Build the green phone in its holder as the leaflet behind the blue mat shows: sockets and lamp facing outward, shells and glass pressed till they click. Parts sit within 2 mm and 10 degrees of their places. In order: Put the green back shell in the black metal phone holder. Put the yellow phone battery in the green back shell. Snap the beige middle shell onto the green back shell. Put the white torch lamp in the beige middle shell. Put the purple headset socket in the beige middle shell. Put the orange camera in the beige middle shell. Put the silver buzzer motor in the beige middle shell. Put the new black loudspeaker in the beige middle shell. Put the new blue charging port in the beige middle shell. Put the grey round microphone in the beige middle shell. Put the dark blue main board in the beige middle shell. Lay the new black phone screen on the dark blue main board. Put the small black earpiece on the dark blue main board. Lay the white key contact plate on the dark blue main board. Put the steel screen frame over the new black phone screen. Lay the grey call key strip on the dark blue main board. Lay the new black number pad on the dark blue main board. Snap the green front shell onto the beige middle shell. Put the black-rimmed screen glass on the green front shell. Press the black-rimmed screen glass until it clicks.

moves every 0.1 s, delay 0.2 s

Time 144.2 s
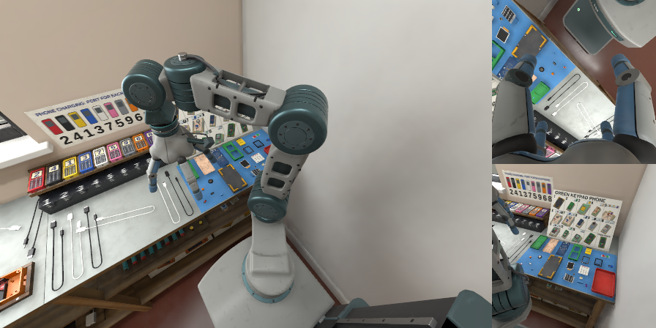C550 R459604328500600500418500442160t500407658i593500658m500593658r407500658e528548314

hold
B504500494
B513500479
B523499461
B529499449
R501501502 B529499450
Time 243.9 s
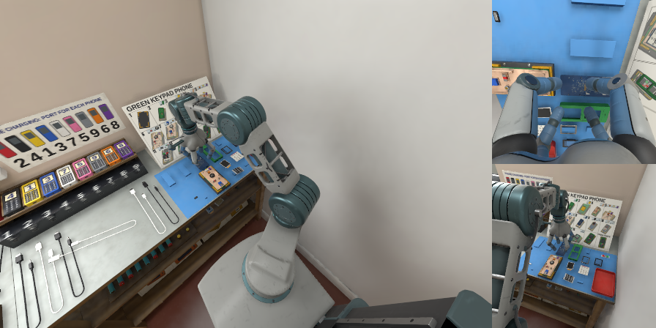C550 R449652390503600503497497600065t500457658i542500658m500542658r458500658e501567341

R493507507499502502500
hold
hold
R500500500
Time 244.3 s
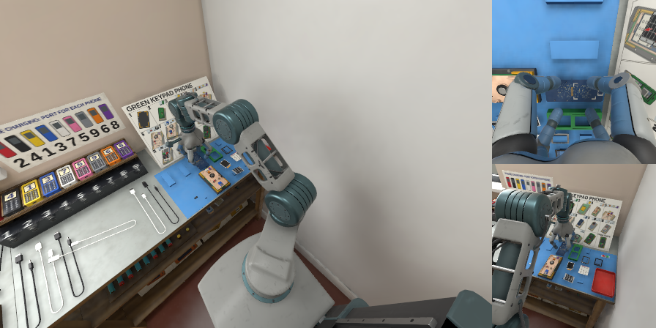C550 R445655394501600500502500600069t500456658i544500658m500544658r456500658e497573347

hold
hold
R500502500
R500505500
R500508500
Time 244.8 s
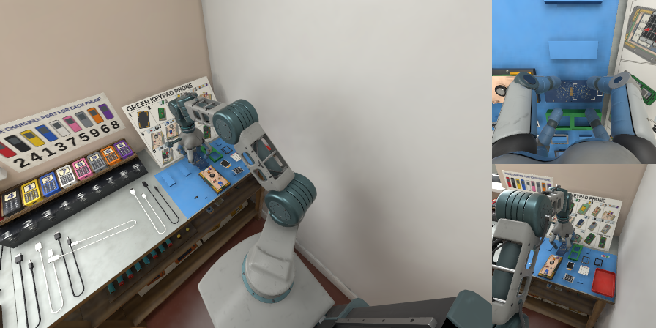C550 R445655394500600500501500600069t500456658i544500658m500544658r456500658e497573347

R500508499
R500507499
R500504500
R500502501
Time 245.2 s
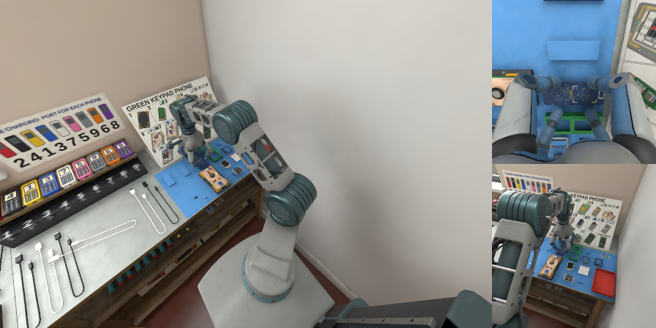C550 R444658394500600500501500600069t500456658i544500658m500544658r456500658e497574348

hold
R500500500t500505500i495500500m500495500r505500500
hold
Rt500505500i495500500m500495500r505500500
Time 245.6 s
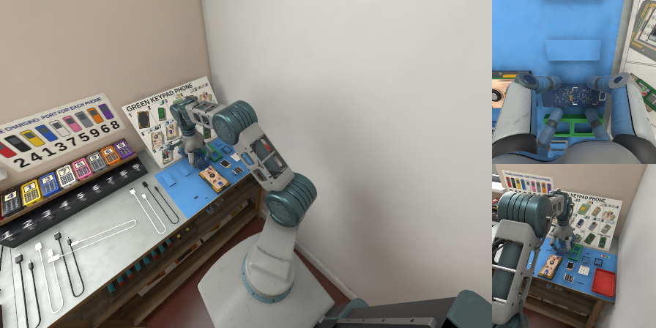C550 R444660394500600500501500600069t500456658i544500658m500544658r456500658e496574348

Rt500506500i495500500m500495500r505500500
Rt500502499i497500499m500498499r502500499
Rt500503499i496500499m500496499r504500499
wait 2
R500498500
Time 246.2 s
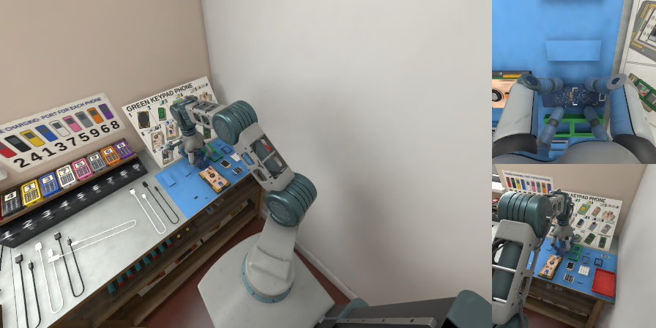C550 R444659394500600500501500600060t500460658i540500658m500540658r460500658e496574348

R500496500
R500493500
R501490499
R504486495
R508484490
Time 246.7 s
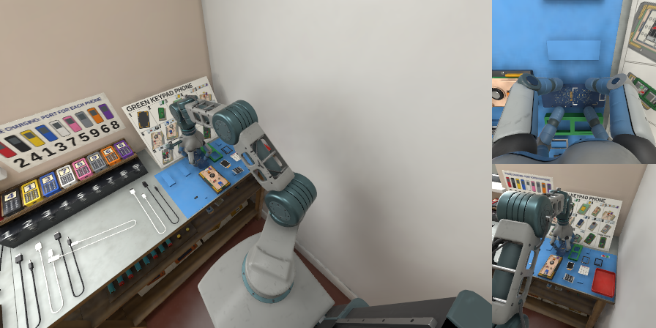C550 R445657394500600500501500600060t500460658i540500658m500540658r460500658e497573347

R515485482499500500500
R520487475
R525491470
R527495467
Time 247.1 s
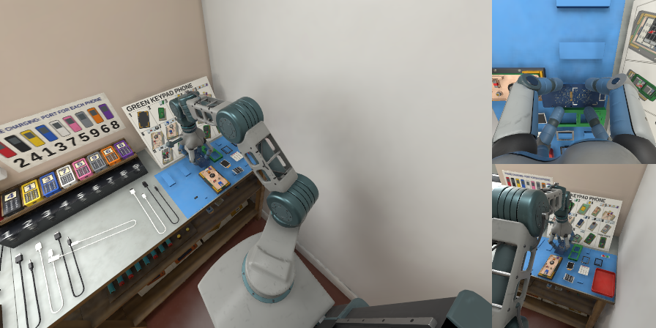C550 R448652389500600500501500600060t500460658i540500658m500540658r460500658e501569344

R528499467
R526502469
R522505473
R518507478e517496484
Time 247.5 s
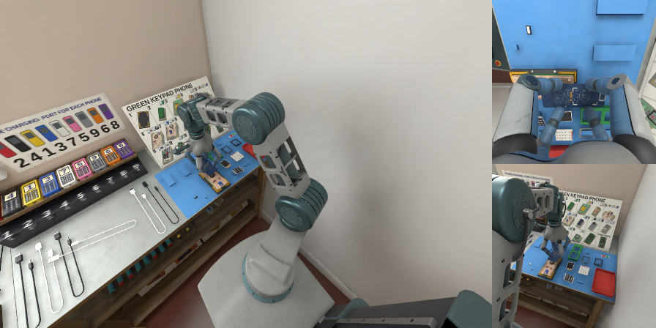C550 R461650375500600500501500600060t500460658i540500658m500540658r460500658e515559331

R512506485
R507503491
R503501496
hold
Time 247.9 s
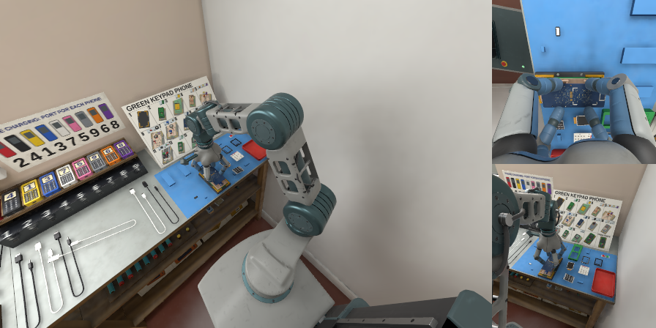C550 R467652366500600500501500600060t500460658i540500658m500540658r460500658e520557327

hold
hold
R500502500
R500503500
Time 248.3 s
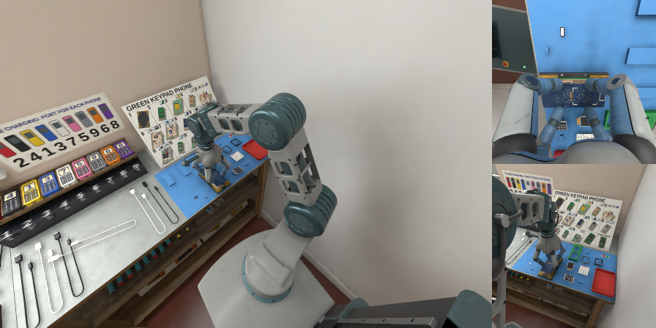C550 R468652366500600500501500600060t500460658i540500658m500540658r460500658e521557326

R500505500
R500505501
R500504501
R500502500
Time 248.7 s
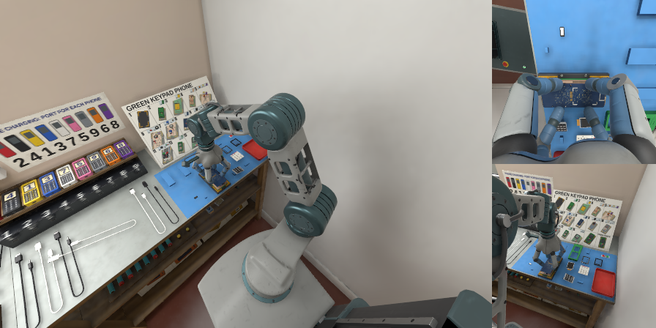C550 R468653366500600500501500600060t500460658i540500658m500540658r460500658e520558327

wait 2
Rt500505499i493500498m500493498r507500498
Rt500509497i487500496m500487496r513500496
Rt500506498i491500497m500491497r509500497
Rt500501499i498500499m500498499r503500499
Rt500497500i502500500m500502500r498500500
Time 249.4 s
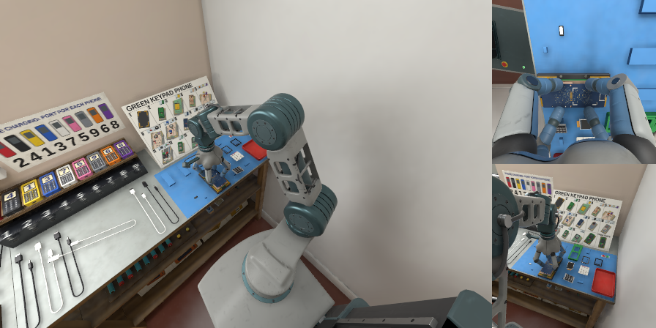C550 R468654366500600500501500600060t500461657i539500658m500540657r460500657e520558327

Ri503500500m500503500r497500500
Rt500497500i504500500m500503500
Ri503500500m500503500
Ri501500500m500501500
R500499500
R500498500
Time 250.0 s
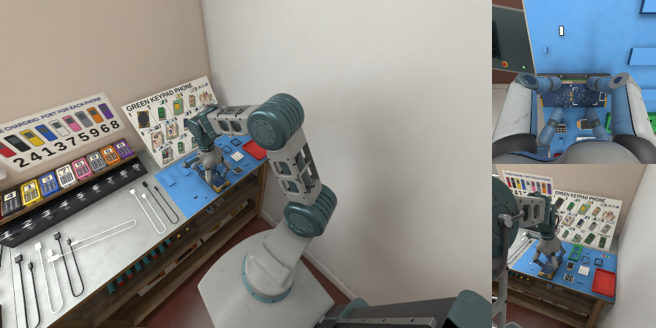C550 R468654366500600500501500600066t500457657i543500657m500543657r458500657e520558327

R500497501t500505500i494500500m500494500r506500500
R502495504500504500500t500511500i488500500m500488500r512500500
R505493510500509500500t500511500i488500500m500488500r512500500
R510492519500516500500t500511500i488500500m500488500r512500500
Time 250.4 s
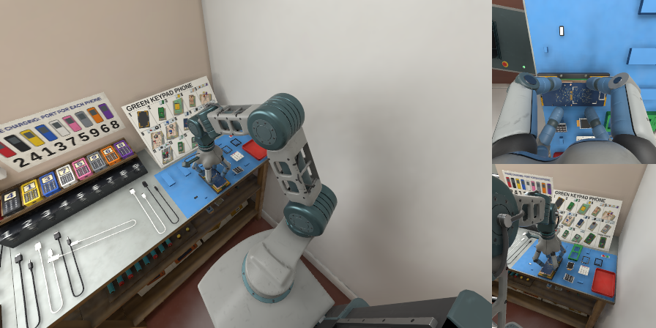C550 R468653366500600500502500600061t500460657i540500657m500540657r460500657e520558327

R514494526500523500500t500502500i496500499m500496499r504500499
R518498532500529500500t500511496i483500493m500483493r517500493
R519501534501531500500t500502499i497500499m500497499r503500499
R518505531500528500500t500511496i484500494m500484494r516500494
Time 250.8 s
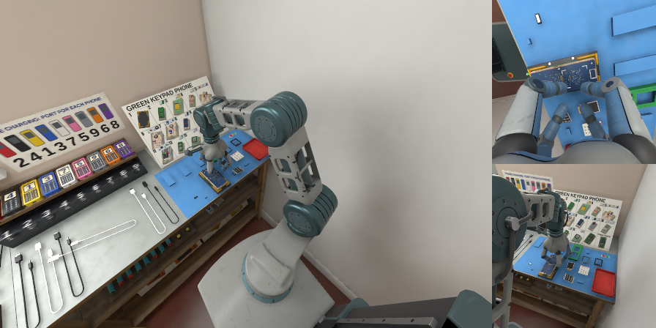C550 R474651377500600499535501594036t500472657i527500656m500526656r474500656e522558331

R514507525500522500500t500499502i503500503m500504503r496500503
R509507517501515500500t500503499i494500498m500495498r505500498e501509509
R505505510501509500500t500511495i483500491m500483491r517500491
R503502504t500500501i500500501m500500501r500500501
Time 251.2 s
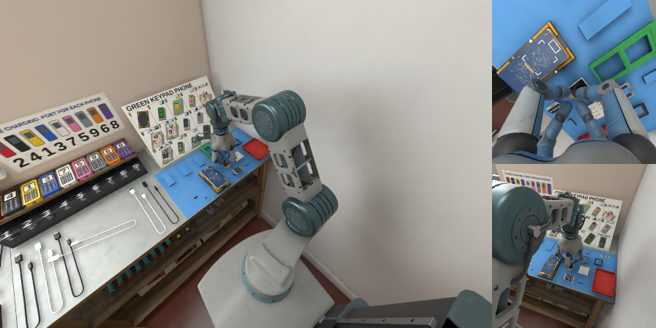C550 R479653387500600499562501578022t500478655i519500654m500519654r481500654e523560336

Rt500504499i494500498m500493498r507500498
Rt500491505i514500507m500513507r486500507
Rm500511505
hold
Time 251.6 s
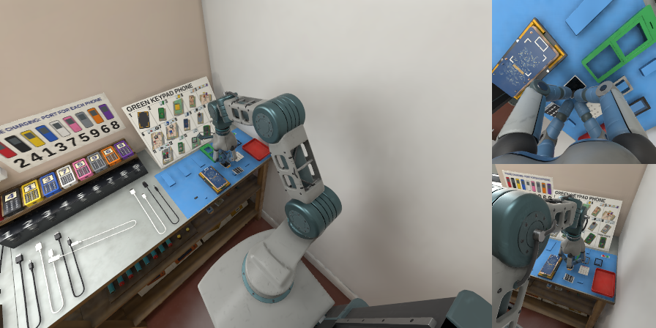C550 R480654389500600500566500575012t500482654i513500652m500513652r488500652e523563337

hold
hold
hold
R499502500
R497504500
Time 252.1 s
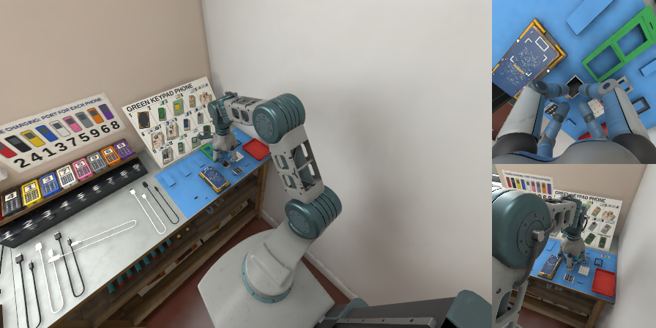C550 R480654389500600500566500575030t500475657i524500658m500524657r476500658e523563337

R496507500
R496509500
R497509500
R498508500
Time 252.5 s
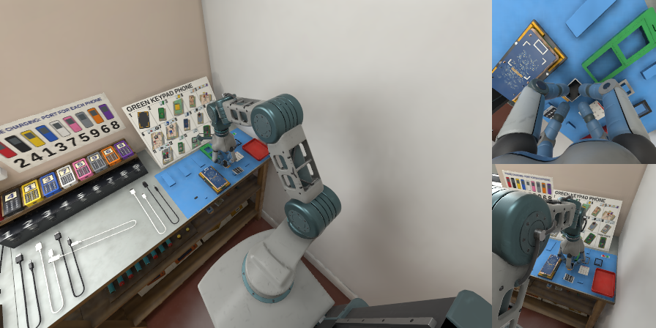C550 R479656389500600500566500575030t500475657i524500658m500524658r476500658e522563338

hold
R500502499
R500501500
Rt500505500i495500500m500495500r505500500
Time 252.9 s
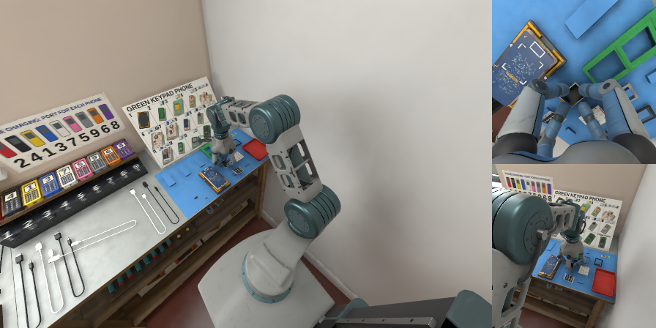C550 R478659389500600500566500575030t500475657i524500658m500524658r476500658e521564339

hold
Rt500505500i494500500m500495500r506500500
Rt500505500i494500500m500495500r506500500
Rt500505500i499500499m500495500r501500499
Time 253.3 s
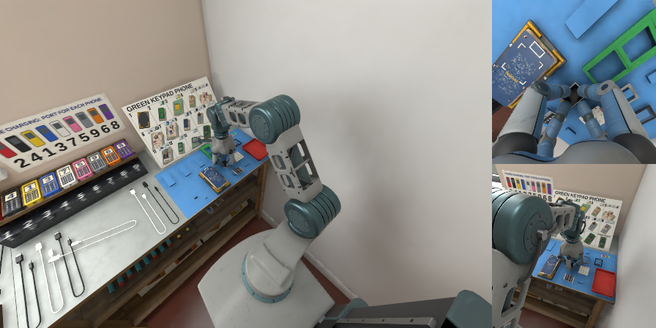C550 R478659389500600500566500575022t500480657i521500658m500521658r479500658e521564339

Rt500505500m500495500
Rt500501500m500495500
Rt500502499i497500499m500499500r503500499
Rt500504498i494500498m500496498r506500498
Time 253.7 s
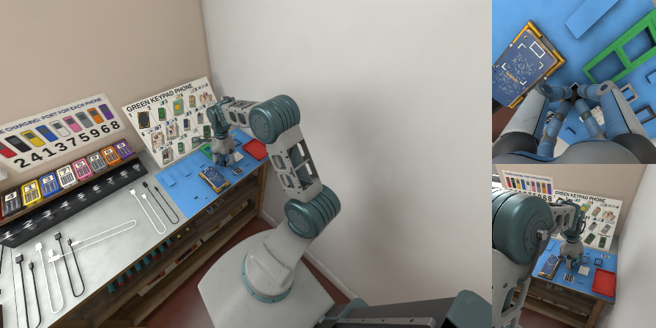C550 R478659389500600500566500575014t500483658i521500658m500516658r478500658e521564339

hold
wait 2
R500499500
R500497499
R497492496
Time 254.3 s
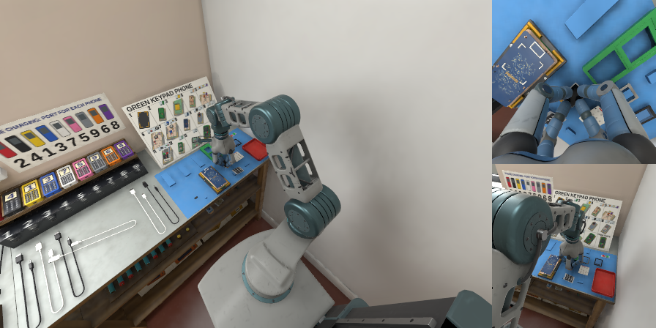C550 R478659389500600500566500575014t500483658i521500658m500516658r479500658e521564339

R494487492500501500500
R489484486500502500500
R485485480500503500500
R480489474500503500500
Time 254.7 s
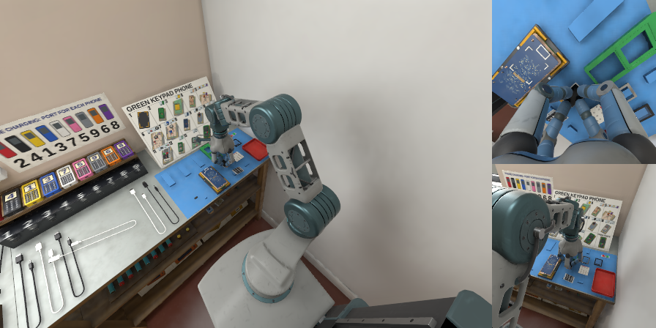C550 R477656387500600500567500575014t500483658i521500658m500516658r479500658e521563337

R479493472500503499500
R480498474499503499500
R483501478499502500500
R488502485
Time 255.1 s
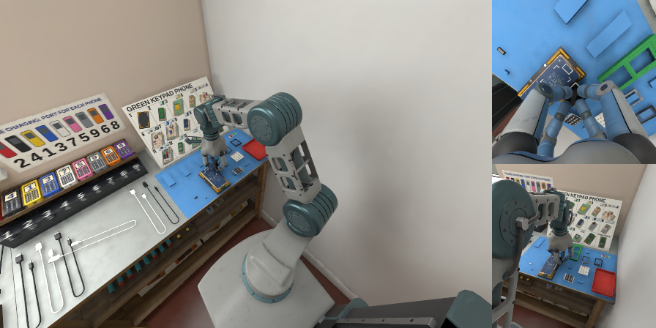C550 R469651376500600501570499571014t500483658i521500658m500516658r479500658e519559331

R493501491500501500500
R497501496
hold
hold
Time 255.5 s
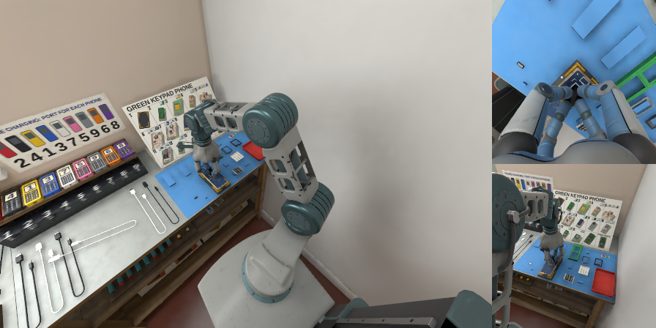C550 R464652370500600500572500570014t500483658i521500658m500516658r479500658e517559329

hold
R500501500
R500503500
R500505500
R500505500
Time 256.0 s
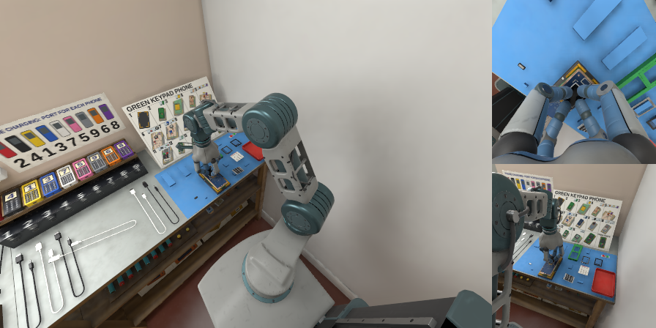C550 R464652370500600500572500570014t500483658i521500658m500516658r479500658e517559330

R500504500
hold
R500501500
hold
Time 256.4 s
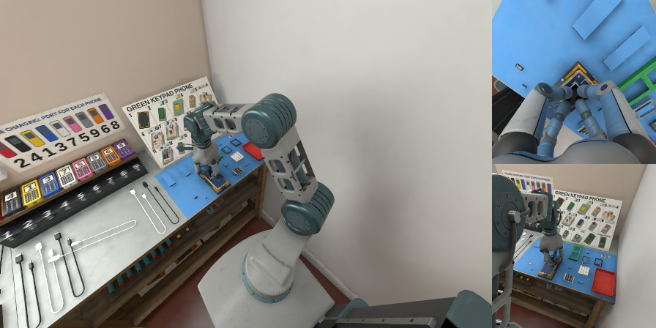C550 R464654370500600500572500570014t500483658i521500658m500516658r478500658e517560330

hold
hold
hold
Rt500503498i495500498m500497498r505500498
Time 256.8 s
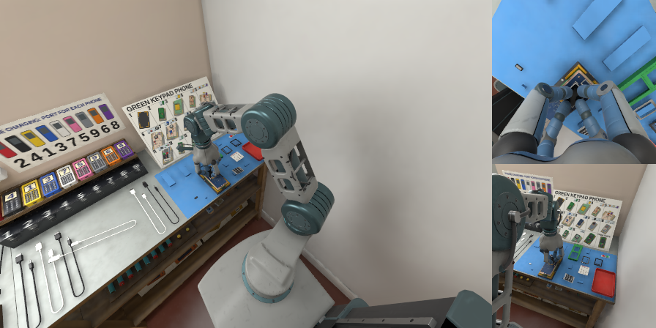C550 R464654370500600500572500570014t500483658i521500658m500516658r478500658e517560330

Rt500500499i497500499m500500499r503500499
Rt500496499i501500499m500505499r500500499
Rt500494500i502500500m500507500r498500500
Rt500494500i503500499r498500499
Ri502500500m500504500
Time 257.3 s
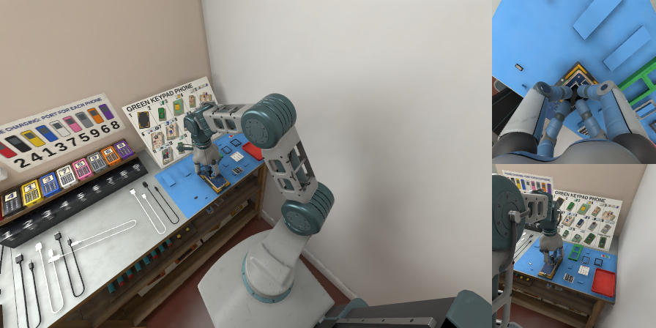C550 R464654370500600500572500570021t500480657i522500658m500520657r478500658e517560330

hold
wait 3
R500499500
R500498500
R499496499500498500500t500501500i498500500m500498500r501500500
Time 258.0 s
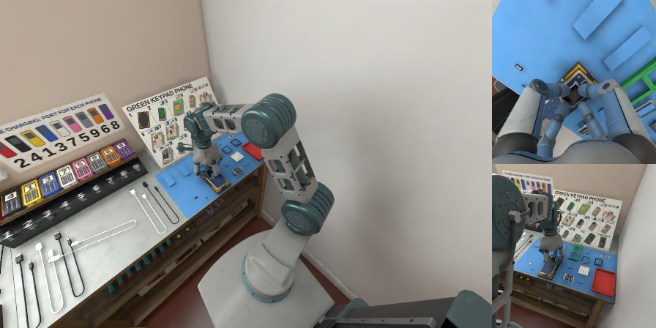C550 R464654370500600500572500570028t500476657i524500658m500523657r477500657e517560330

R498494497500493501500t500509496i486500494m500487494r513500494
R497493494501485501500t500503500i497500500m500497500r503500500
R495494491502475501500t500509496i485500493m500486493r514500493
R493495488502466501500t500498502i503500503m500504503r496500503e504499490
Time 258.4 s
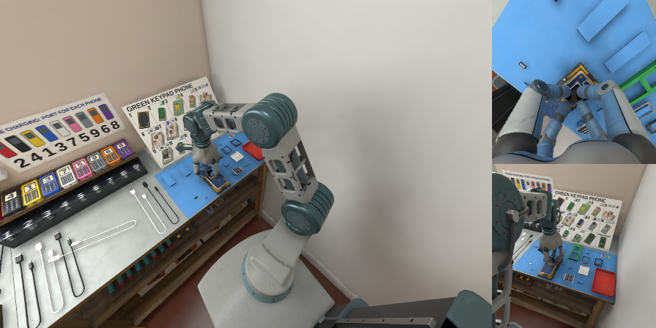C550 R464652369499600500567500575017t500481656i517500655m500517655r482500655e517559329

R491496485503460501500t500503499i494500498m500494498r505500498
R491497483503457501500t500497503i507500504m500506504r494500504
R490498483504455500500t500503499i495500498m500495498r504500498
R490499484504455500500t500498502i506500503m500505503r496500503
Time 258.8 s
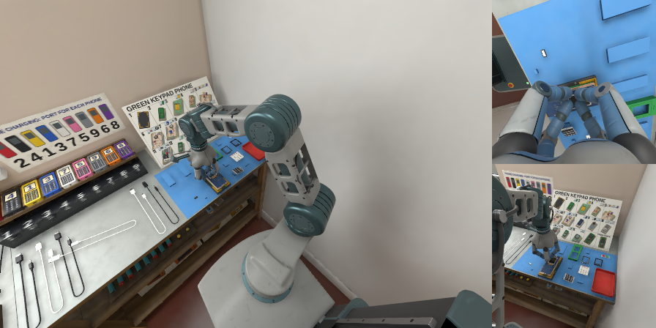C550 R461650363497600503521497598012t500483656i513500655m500514655r485500655e518558326

R490499484505455500500t500498501i504500502m500504502
R491501483505455499500
R490502483505455499500
R490504484506456499500
